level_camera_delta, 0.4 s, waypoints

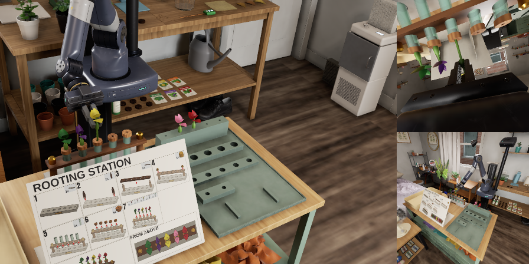R -242 830 1187, 50 37 -78, 84 0 54, 11. Base. Camera 1019, 5 58 82, 100 -8 0

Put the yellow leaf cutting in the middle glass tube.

R500537500500501500489 B499500500
